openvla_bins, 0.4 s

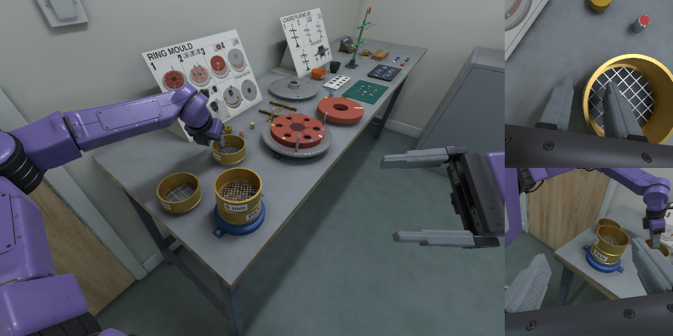R 199 40 302, -95 7 31, 6 -92 38, 94. L -120 -83 708, 13 31 94, 96 19 -19, 36. Base. Head 20 43. Camera 467, 0 -73 -68

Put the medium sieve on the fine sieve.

128 128 128 128 128 128 255 128 129 129 128 128 128 0 128 128 128 128 128
